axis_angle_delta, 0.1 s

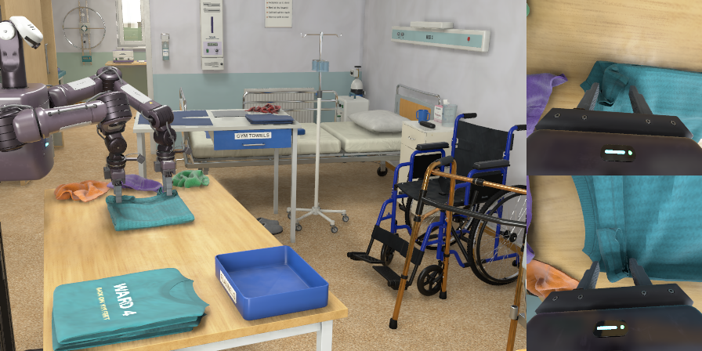R 324 203 888, -4 20 -98, 18 -96 -20, 55. L 506 240 889, 1 0 -100, 18 -98 0, 55. Base. Camera 503 -1883 1530, 17 95 -27, 99 -17 0

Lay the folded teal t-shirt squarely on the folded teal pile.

right position: -0.1 0.2 2.6; rotation: -0.91 -0.41 0.01 0.6
left position: -0.1 0.4 2.6
base: 0.0 0.0 0.0
